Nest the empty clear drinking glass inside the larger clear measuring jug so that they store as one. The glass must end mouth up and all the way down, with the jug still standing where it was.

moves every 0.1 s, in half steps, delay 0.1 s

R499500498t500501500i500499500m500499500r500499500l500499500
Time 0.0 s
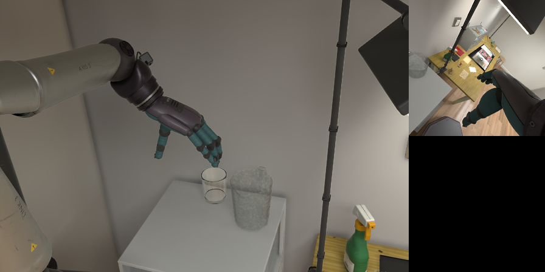C531 R480622434500600500599500486096t515488623i521606624m504606625r487607622l472604602e421554353

R500500503t500504501i500498501r500497500l500498501
R499504508500498500500t500512503i500494502m500496500r500494500l500496502
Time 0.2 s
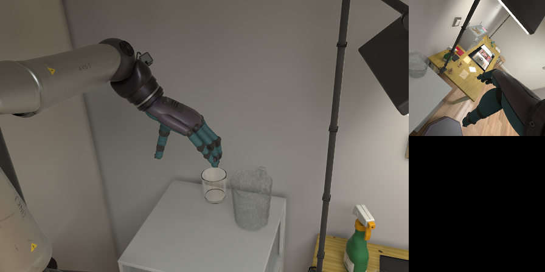C531 R479622434500600500599500486096t515489623i521605624m504606625r487606622l472603603e421554353

R501510523499494498500t500505501i500495501m500495500l500498501
R501520538496492498500t500503500i500495500m500495500r500496500l500498501
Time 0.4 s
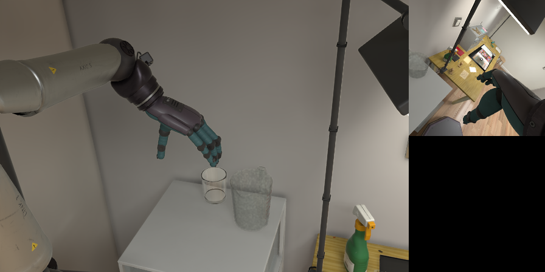C531 R480622435500600500599500487093t515495625i521602625m504604625r488602622l472601604e421554354

R500530557496488498500t500501499i500499499m500495500r500495500l500496502
R500540575493486498500t500503500i500501499m500495500r500495500l500496503
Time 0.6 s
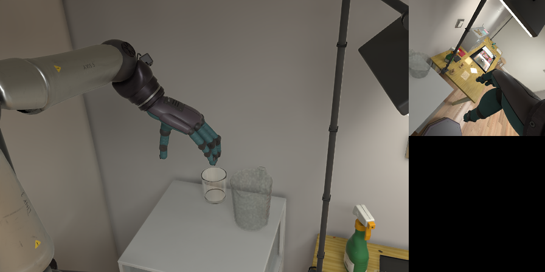C531 R480624439501600499599499489087t515496625i521596627m504601625r488600622l472600604e423554356

R500548588493482498500t500504500i500497498m500495500r500495500l500495503
R501556598492480496500t500505500i500499498m500495500r500495500l501495502
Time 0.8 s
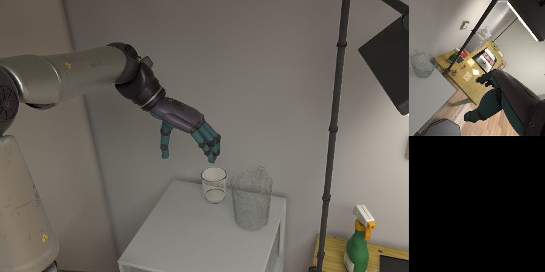C531 R480627445501600497600499493083t515498625i521595627m504597625r488596622l472598606e426554361

R502560602492480496500i500509498m500495500r500495500l501496502
R500564604492480496500t500504500m500495500r500495500l500497501
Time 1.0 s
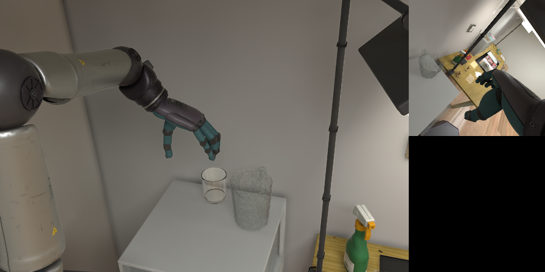C531 R480632453502600494600498499078t515501625i521593626m504594625r488593622l472594607e430554369

R502566602492480496500t500504500m500495500r500495500l500495502
R500568601492478496500t500504500m500495500r500495500l500495501
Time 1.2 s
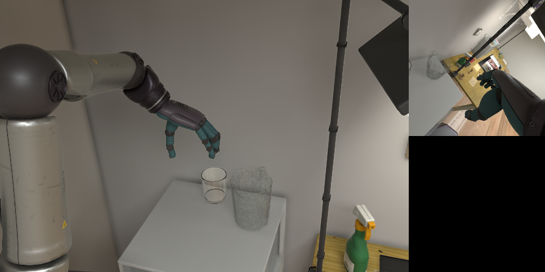C531 R480637462504600491600497505079t515503625i521603625m504591625r488590622l472592608e435556378

R499570599493478495500t500504500m500495500r500495500l500493501
R501572598495478497500t500505500m500494500r500495500
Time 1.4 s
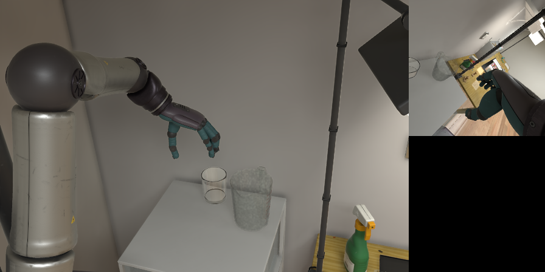C531 R480642469505599489599496510075t515505625i521602626m504589625r488588622l472589609e438559386

R501572598493478498500m500495500r500495500l500495500
R501574598492478496500t500505500m500494500r500495500l500496500
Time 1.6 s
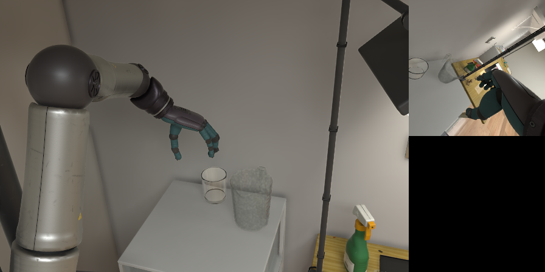C531 R480648477507599488599495516071t515507625i521602626m504586625r488585622l472585609e441562395

R499574597492478496500t500510500m500495500r500495500l500496500
R501576595492480496500t500510500m500494500r500495500l500496500
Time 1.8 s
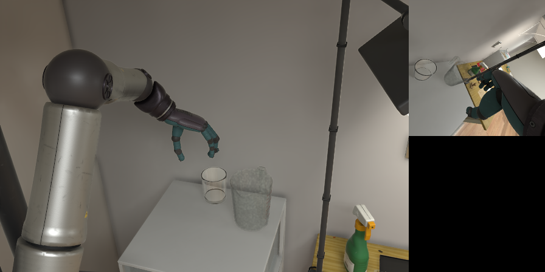C531 R480654485508599486597495522067t515510625i521602626m504582625r488582622l473582609e443567403

R501576595493480495500t500510500m500495500r500495500l500496500
R500578594492480496500t500503500m500494500r500495500l500496500
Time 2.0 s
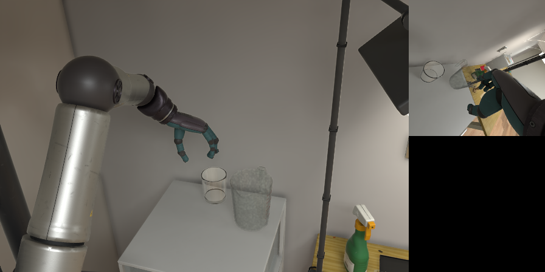C531 R481662495510598483595495530057t515518625i521602626m504578625r488578622l472579609e445572411

R500580594492478496500t500502500m500495500r500495500l500496500
R501580592493480498500t500503500m500495500r500495500l500496500
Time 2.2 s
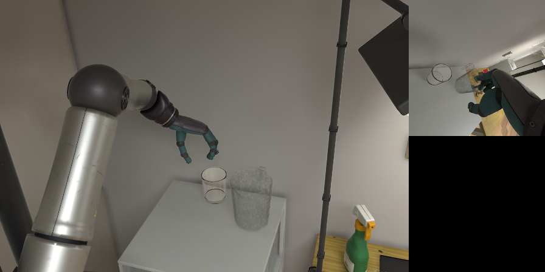C531 R481668504513597481593495535053t515520625i521602626m504575625r488575622l472577609e446579418

R502578587495482497500m500495500r500495500l500495500
R501576582496484495500t500503500m500496500r500496500l500496500
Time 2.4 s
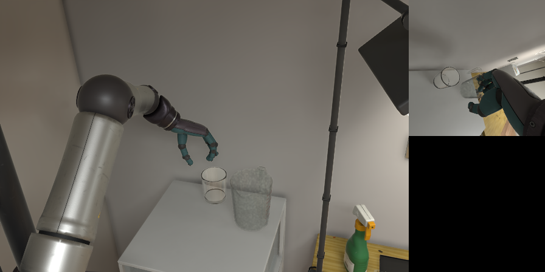C531 R481673510514597480592495540051t515521625i521602626m504572625r488573622l472575609e446586425

R500568572497488497500t500503500m500497500l500497500
R500558560499490498500t500504499i500499501r500512500l500511500
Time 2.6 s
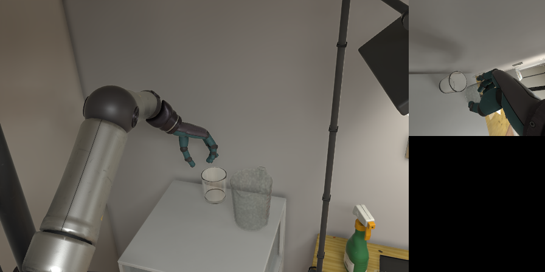C531 R481681518516596478589495545047t515523625i521602626m504569625r488569622l472571609e446594431

R500544544t501514496i500493502m500497499r500512500
R499532530t500501500i500491500m499500500r500497500l500497500
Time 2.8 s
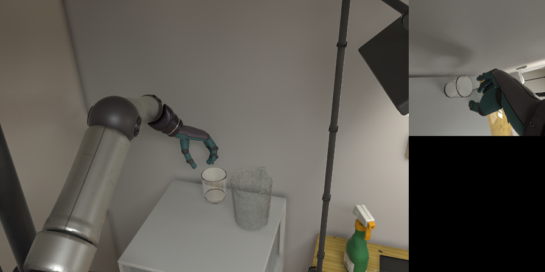C531 R481686524517596478588495547043t515526624i521601626m504568625r488575622l472577610e445602436

R500518516i500490499r500495500
Rm500501501
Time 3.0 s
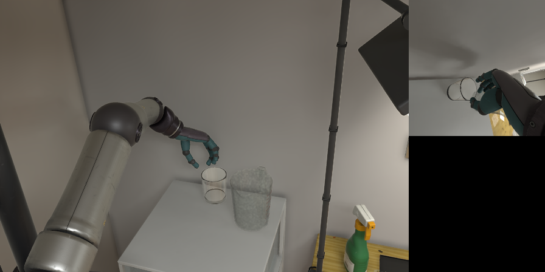C531 R481688526517596478588495548034t516532623i521595627m504567625r488578622l472580610e445606438

R500502500i500493499r500496500
Ri500488500
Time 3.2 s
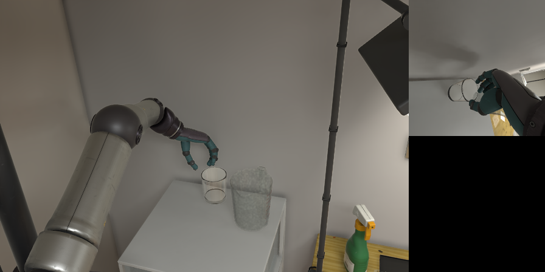C531 R481689527517596478588495548037t515527624i521590625m503568625r488572622l472571610e445608439

Ri500488500
R499498498i500488500
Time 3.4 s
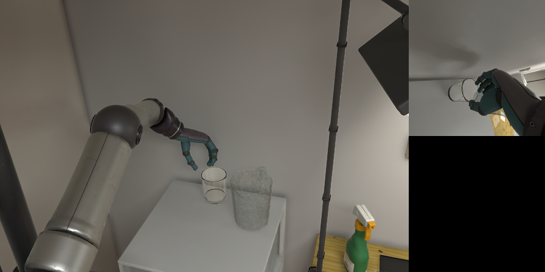C531 R481690527517596479588495548034t515526624i521582625m504568626r488569622l472570610e445608439

Ri500488500
Rt500508498i500498500m500496499r500499500l500499500
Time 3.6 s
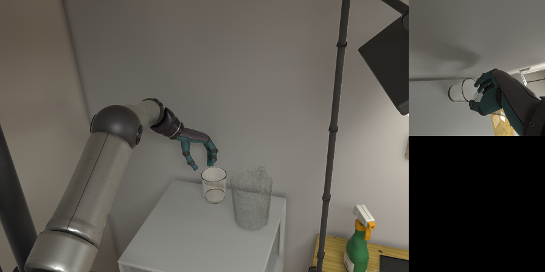C531 R481690527517596479588495548030t515526624i521575625m504568626r488568622l472570610e445608439

R499504498t500502500i500496500m500498500r500498500l500498500
R500512497t500502500i500495500m500497500r500496500l501497500
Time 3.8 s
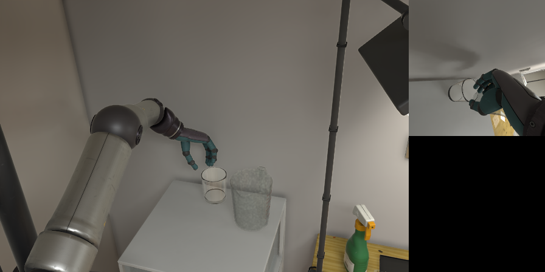C531 R481690527517596479588495548025t515529624i521572625m504566625r488568622l472570610e445608439

R500526497i500495500
R499536496499500498500t500502501i500495500m500497500r500497500l500497500
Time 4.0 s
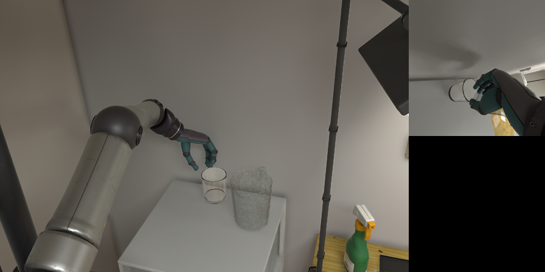C531 R481691527517596479588495548023t515529624i521568626m504565626r488566622l472568610e445609439

R499546496t500501500i500499500m500499500
R499548496t501509498i500495499m500497499
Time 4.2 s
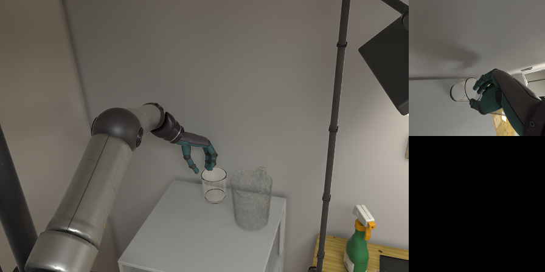C531 R481694527518596478588495548020t515530625i521566626m504564626r488564622l472566610e445610440

R499544496t500501500i500497500m500499500
R499538496
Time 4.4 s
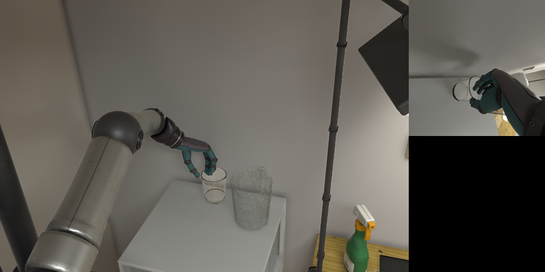C531 R481698527518596478588495548015t516534624i521564625m504562625r488564622l472566610e444612441

R500528497m500501500
R500516497
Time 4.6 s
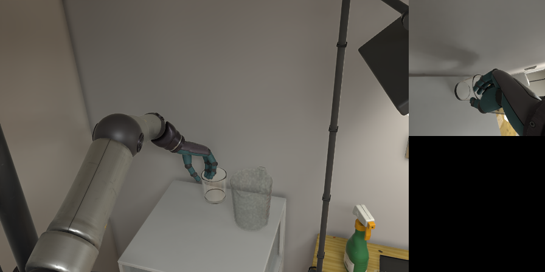C531 R481701527518596478588495548015t515533624i521563625m504562625r488564622l472566610e444614441

hold
R500502497
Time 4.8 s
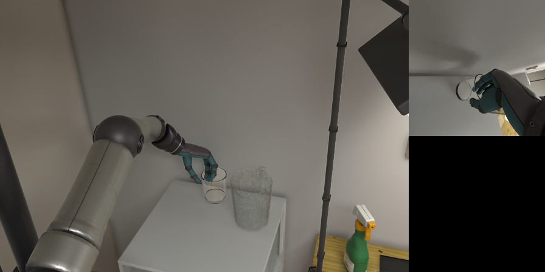C531 R481703527518596478588495548016t515531625i521563625m504563625r488564622l472566610e444615442

hold
Rt500502500i500498500m500498500r500496500l500495499
